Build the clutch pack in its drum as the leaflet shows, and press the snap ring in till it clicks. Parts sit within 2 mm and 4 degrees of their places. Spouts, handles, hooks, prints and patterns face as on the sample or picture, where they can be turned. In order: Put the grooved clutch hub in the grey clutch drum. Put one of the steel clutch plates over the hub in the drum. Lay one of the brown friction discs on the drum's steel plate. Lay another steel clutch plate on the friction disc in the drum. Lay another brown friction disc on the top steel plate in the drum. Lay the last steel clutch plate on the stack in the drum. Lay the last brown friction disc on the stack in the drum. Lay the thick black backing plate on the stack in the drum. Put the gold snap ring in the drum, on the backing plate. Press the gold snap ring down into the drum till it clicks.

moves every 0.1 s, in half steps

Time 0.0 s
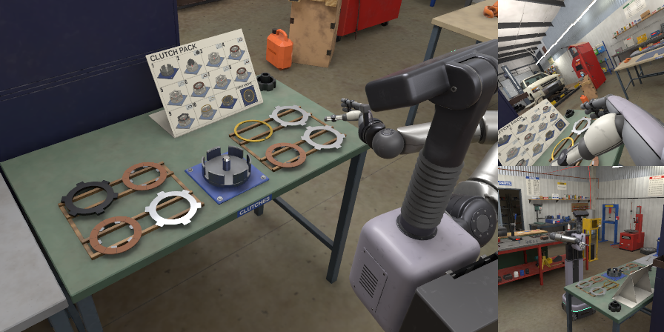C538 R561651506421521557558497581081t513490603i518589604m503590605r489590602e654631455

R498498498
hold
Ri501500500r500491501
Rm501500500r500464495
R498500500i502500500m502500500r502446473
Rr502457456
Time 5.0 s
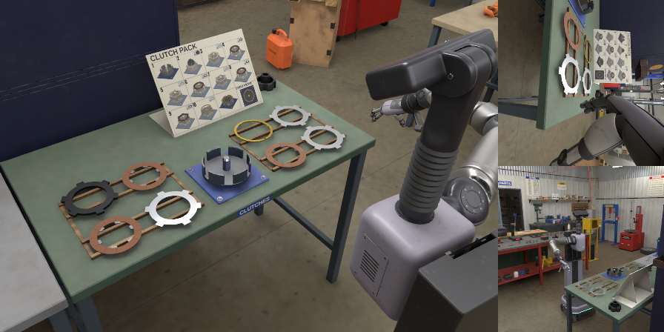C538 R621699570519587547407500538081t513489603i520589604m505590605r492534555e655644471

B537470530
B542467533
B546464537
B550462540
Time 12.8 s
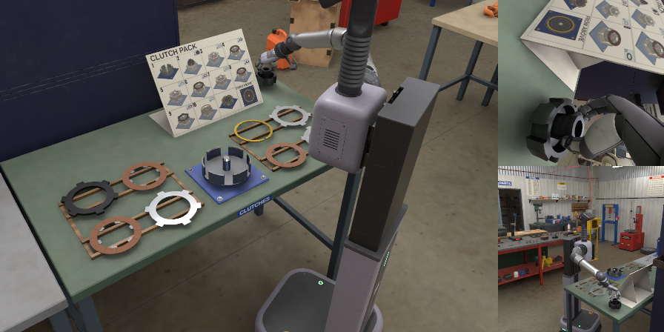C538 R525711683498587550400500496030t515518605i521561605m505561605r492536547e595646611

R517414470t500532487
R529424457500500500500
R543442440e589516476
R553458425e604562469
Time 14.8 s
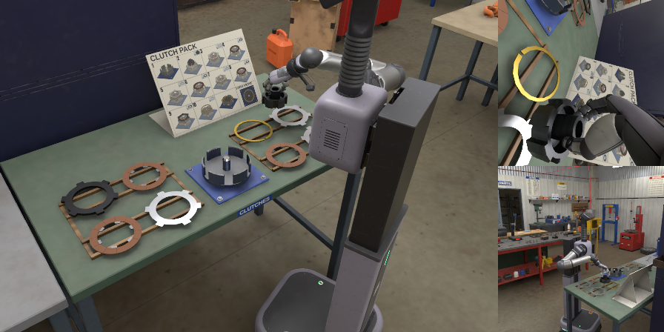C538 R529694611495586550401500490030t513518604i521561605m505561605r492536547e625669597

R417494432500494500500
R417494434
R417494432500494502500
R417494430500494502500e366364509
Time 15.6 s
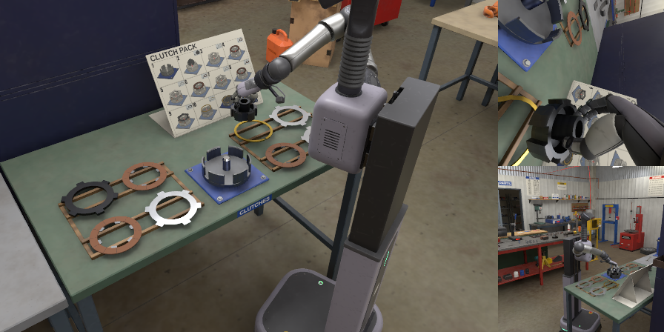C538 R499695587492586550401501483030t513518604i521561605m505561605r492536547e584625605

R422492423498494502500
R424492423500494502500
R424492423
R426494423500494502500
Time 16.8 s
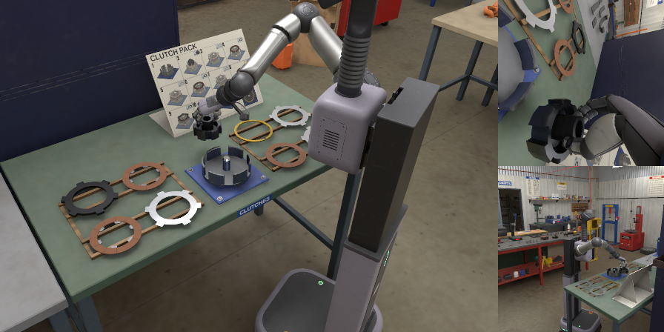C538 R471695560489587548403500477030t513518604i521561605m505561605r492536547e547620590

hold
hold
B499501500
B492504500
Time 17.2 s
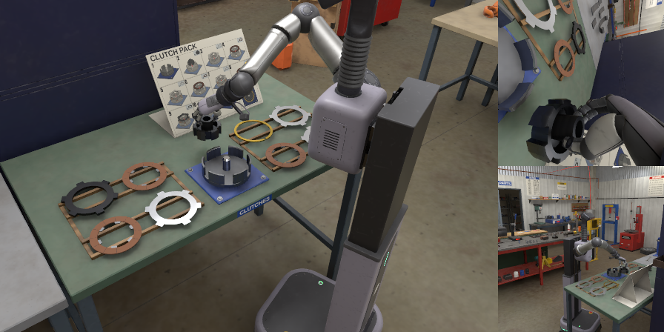C538 R470695560488587548403500476030t513518604i521561605m505561605r492536547e547620590

B479509500
B465516500
B454521500
B450522500
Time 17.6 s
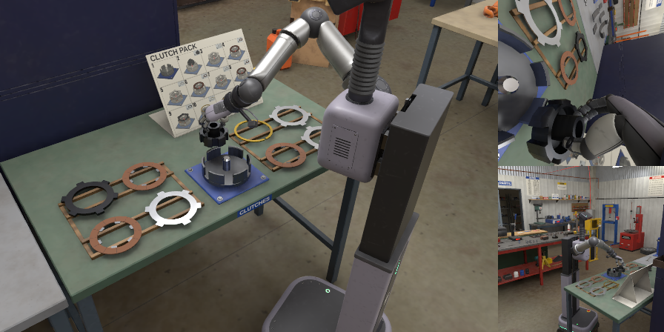C538 R478695548488587548403500476030t512518604i521561605m504561605r492536547e555620578

R501494494502500500500 B452521500
B460518500
B472513500
B487506500
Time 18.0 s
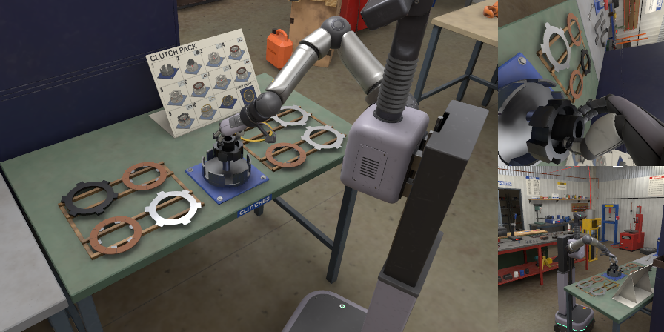C538 R489694531488587549403500476030t512518604i521561605m504561605r492536547e565620561

R498496504
hold
hold
hold
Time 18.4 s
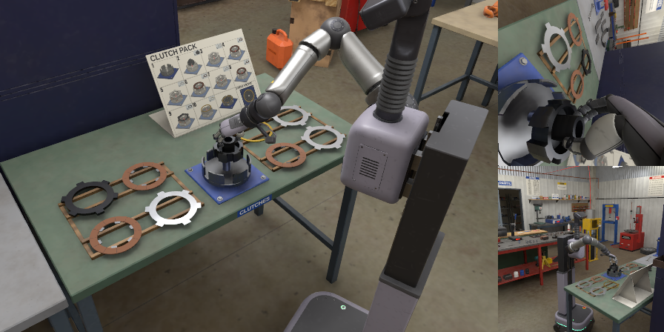C538 R489695531489587548403500476030t512518604i521561605m504561605r492536547e565620561

Rt502532488i496482495m501483493
hold
hold
hold
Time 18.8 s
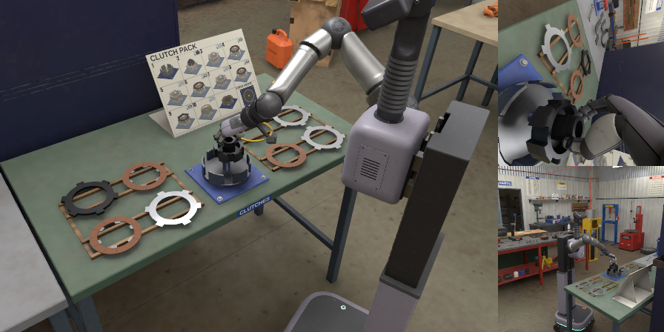C538 R489695530488587548403500476031t513518604i520561605m506561605r492536547e565620561

hold
hold
R500492496500500500500
R498492496498502500500
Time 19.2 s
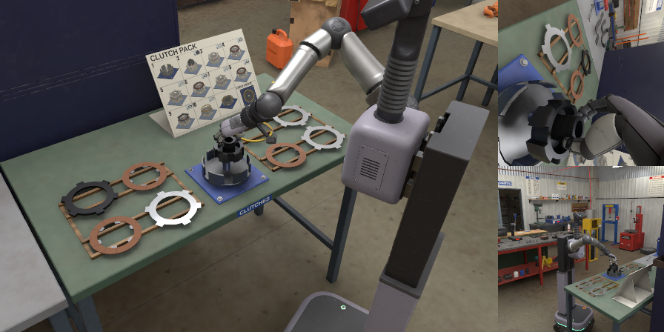C538 R489695531488587548403500476031t513518604i519561605m506561605r492536547e566620561

R494494495494502501500
R492498495490502501500
R494502495490502501500
R496508498
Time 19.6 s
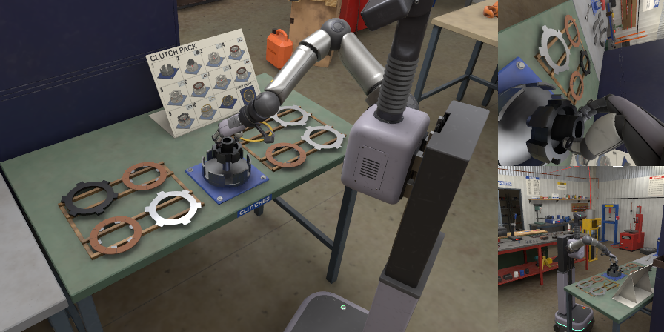C538 R487695530489589544403499477031t513518604i519561605m506561605r492536547e565622561

R498514496
R500520496
R502520496
R502522496
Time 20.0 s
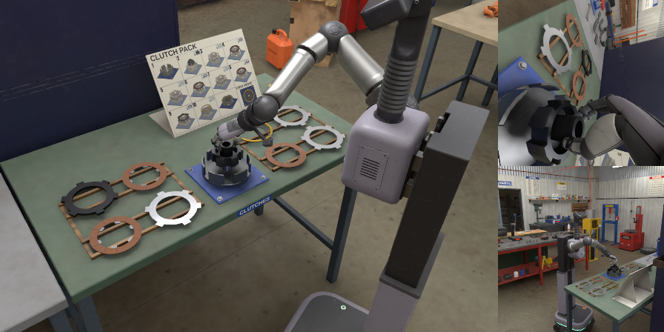C538 R487699530489590543403499478031t513518604i519561605m506561605r492536547e564624562

R502522496
R502522496
R502522496
R502522496
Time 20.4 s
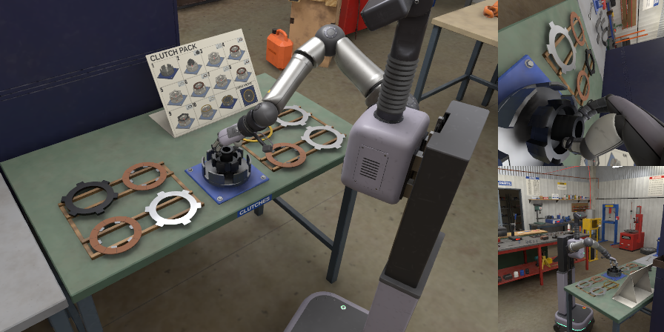C538 R487704530489590543403499478031t513518604i519561605m506561605r492536547e562627562

R502518496
R502514496t503532487i498483495
R502508496
hold
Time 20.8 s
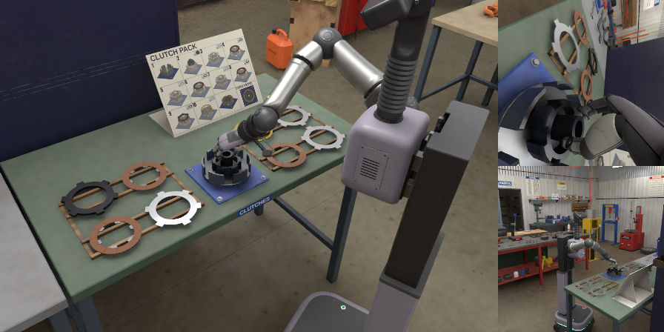C538 R487708530489590543403499478031t513518604i520561605m506561605r492536547e561629562

hold
R502494496
hold
hold
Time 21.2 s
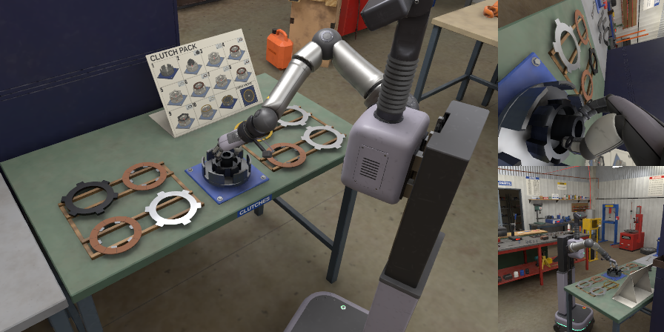C538 R487709530489590543403499478031t514518604i520561605m506561605r492536547e560629562

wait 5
R502492496500498500500
R502494496
R502496496
R502498496
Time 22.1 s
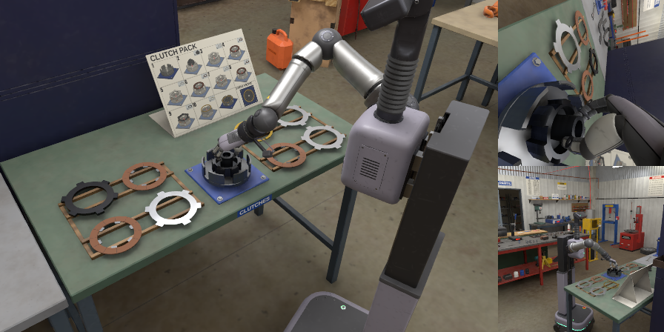C538 R487709530489590543403499477031t514518604i520561605m506561605r492536547e561629562

R502498496
hold
R502500496t501525492i498487497m499487495
Rt500509498i499496499m500495498
R502498498t500499500i500501500m500501500
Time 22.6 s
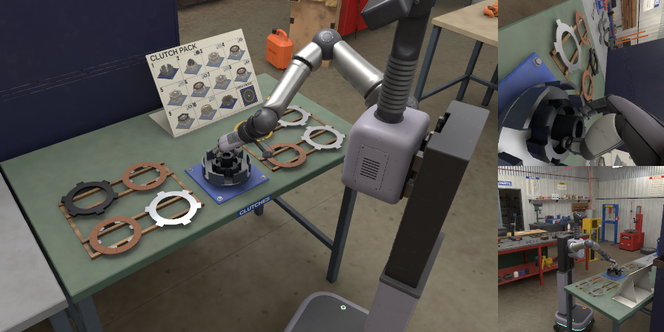C538 R487709530488590543403499477031t513517604i520561605m506561605r492536547e560630562

R502496498t500498500i500502500m500502500
Rt501497500i500503500m500503500
R502496498t500496500i500504500m500504500
Rt500489500i500511500m500511500r500499504
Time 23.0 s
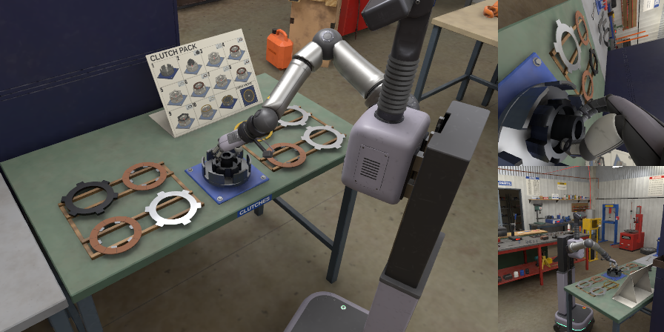C538 R487709530489590543403499477039t514514604i520565605m506565605r492536547e561629562

Rt499484500i500517500m500517500r500498505
Ri500512500m499512500r500498506
Rt499493500r500499505
hold
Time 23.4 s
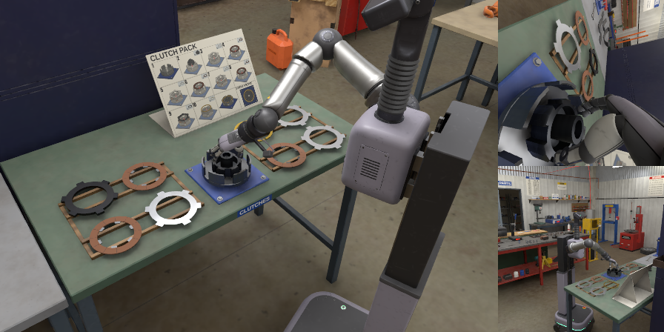C538 R487709530489590543403499477068t513499605i520580606m506579606r492534553e561629562

Rr500500502
hold
R498500498
hold
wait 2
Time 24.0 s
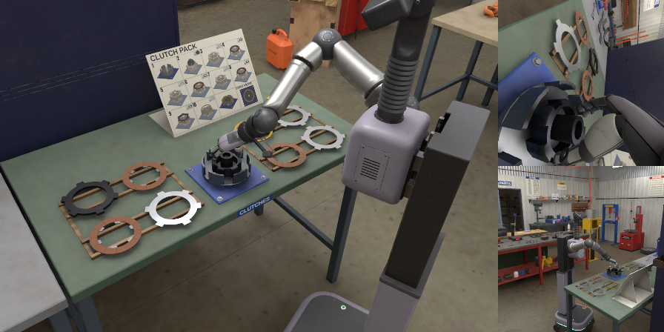C538 R487709530489590543403499477069t512498605i520580606m505580606r492534555e560629562

R500494498i500501500
R500486500t500506501i500498500m500497500
R502472500t500502500i500499500m500499500
R506460501500498500500t500507501i500497501m500497500
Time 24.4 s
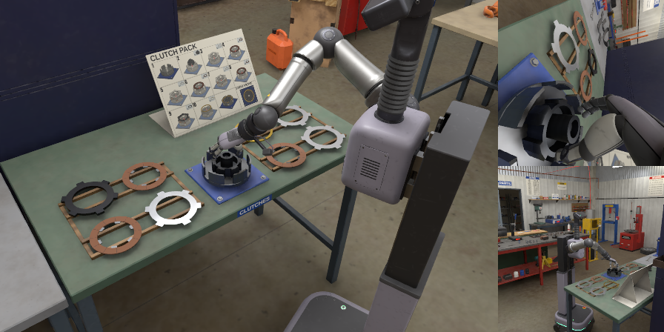C538 R487706531489590543403499477064t512502605i520579606m505578606r492534555e561628562

R517456508498496500500t500499500i500500499m500501500
R534462518494494499500t500505500i500497500m500497499
R558474537490492497500t501512500i499494500m500493499r500500498e581492547
R581486551488490497500t500497499i500501500m500501500r500500501
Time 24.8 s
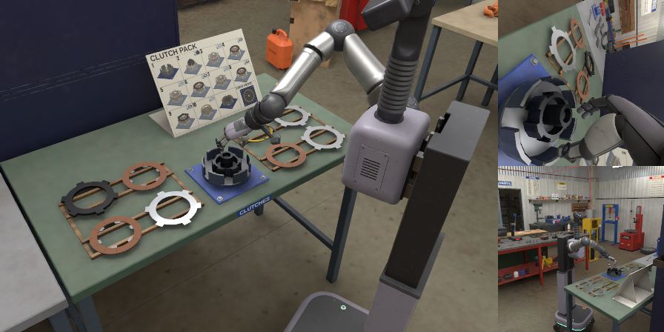C538 R494701535488591539404499473052t513509605i520574606m505573605r492534554e569624566

R600494563487488494500r500500501
R609498566485486494500
R611498567485486492500m500502500
R611498567485486492500
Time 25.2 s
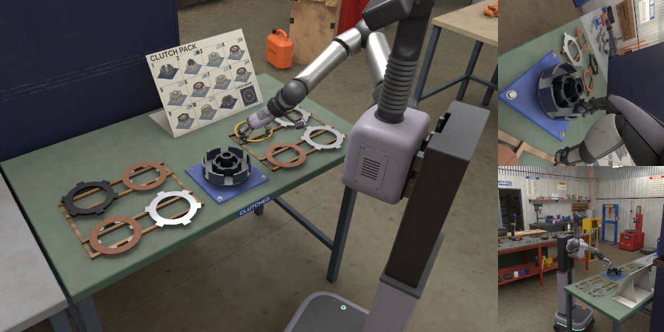C538 R510700545488594531406499467065t512501604i520578605m505578605r492534556e593626575

R611498567485486492500
R609498566485486492500e665560504
R604498564485486492500e657594495
R596498559485486492500e642644488
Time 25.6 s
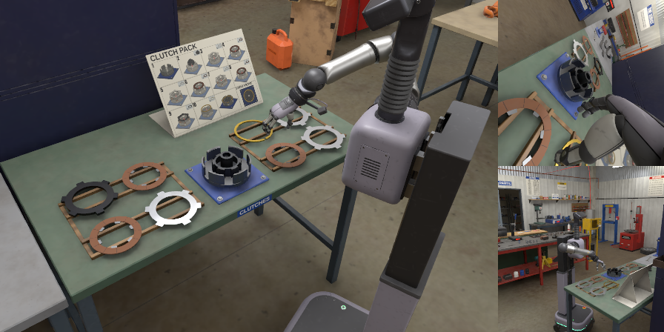C538 R531700558490597521409499459065t512500604i520578605m505578605r492534556e622635577

R595500555485484490500e624686471
R598502557485484490500e602694453
R604506560485482488500
R611514567487484489500
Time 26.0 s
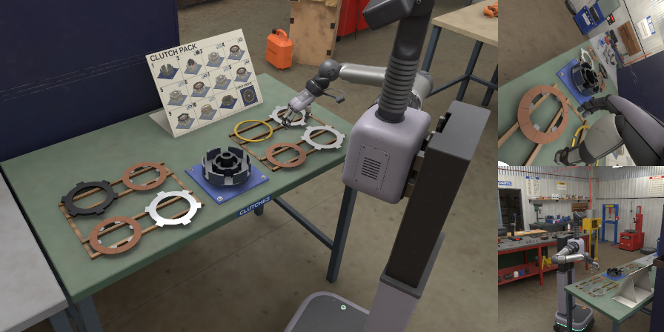C538 R547701568492599511413499450065t512500604i520578605m505578605r492534556e640666571

R613526569487484487500
R613542571487486487500
R605554566487486487500e525546456
R590556556489488489500e518532468
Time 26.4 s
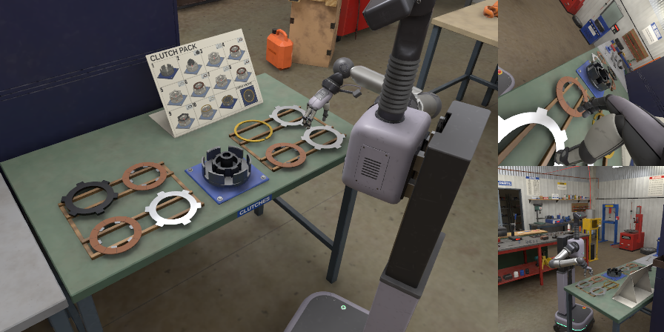C538 R565708579497600503418499443065t512500604i520578605m505578605r492534556e647679561

R568548542493490489500
R543532527
R523518515
hold
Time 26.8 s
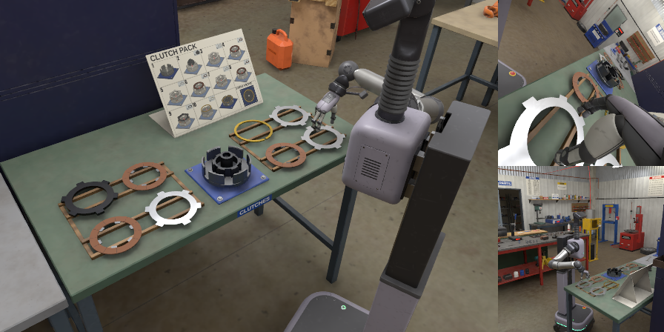C538 R573713583500600501420501440065t512500604i520578605m505578605r492534556e649682558

R504502502498500498500
hold
hold
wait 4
R496498500
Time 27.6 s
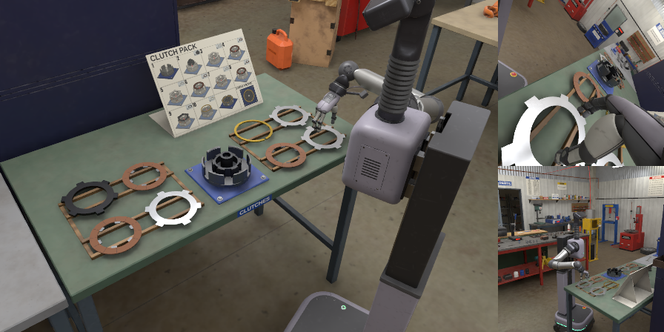C538 R573713584501600500420501440065t512500604i520578605m505578605r492534556e649682558

hold
hold
hold
R500504498502500500500
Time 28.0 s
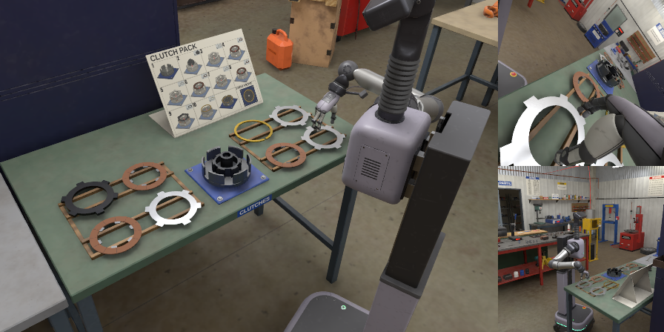C538 R573713584501600500420501440065t512500604i520578605m505578605r492534556e649681559

R500510496
R501526494
R501542494
R500554496e501512490
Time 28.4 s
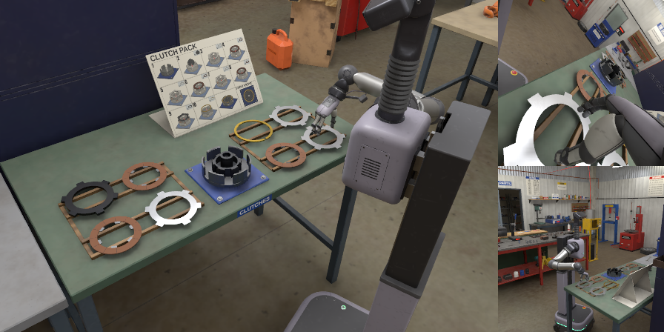C538 R573718583501600501420501440065t512500604i520578605m505578605r492534556e649682558

R500556498e499514492
R498542498
R498528498t500496500i500504500m500504500
Rt500489499i500511499m500511500
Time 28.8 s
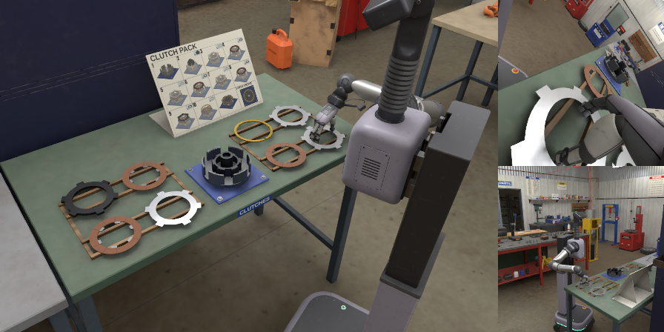C538 R573725583501600501420501440070t512498604i520581606m505581605r492534556e649684556

R496504498
R496500498m500508500
Rt501491498i500504499m500509499
R496500496t501489497m500510499
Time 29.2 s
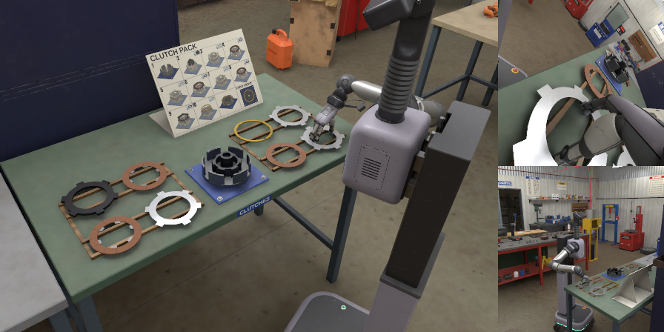C538 R573726583501600501420501440075t512498605i520587605m506584606r492534556e649684556

R494500495t501487496i500504498m500511498
Rt501485495m499512497
Rt502484494i500505498m499513497
R496498498t502483494m499514497
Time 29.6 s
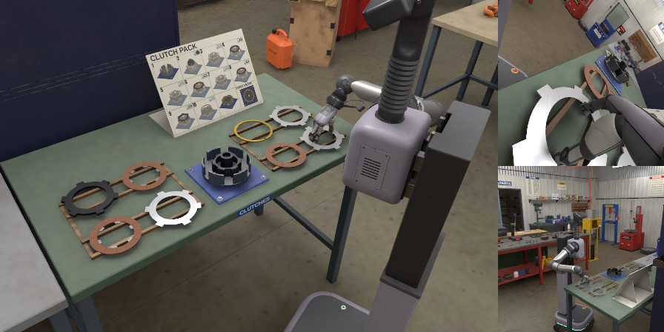C538 R572726582501600501420501440075t512497605i519587605m505583606r492534556e649684557

R496490498t502481494i501506498m499515497
R498470498t503480493i501506498m499517496
R498448498502500498500t503478491i501507497m499517495
R494426495t501478491i501508497m499517495e497488510
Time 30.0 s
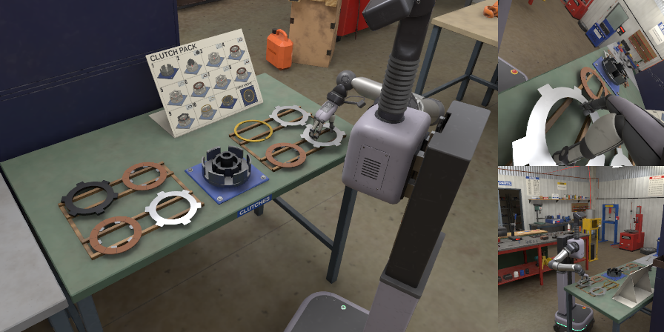C538 R572720582501600501420502440076t514497605i519586605m505585606r492534556e649683557

R487410492500502500500t502477491m499518495e492486515
R466410480500506500500t501476490i501509496m499519494e487480525
R445420468500510500500i501510496m499520494e480470534
R419442451500514500500t501475489m499521494
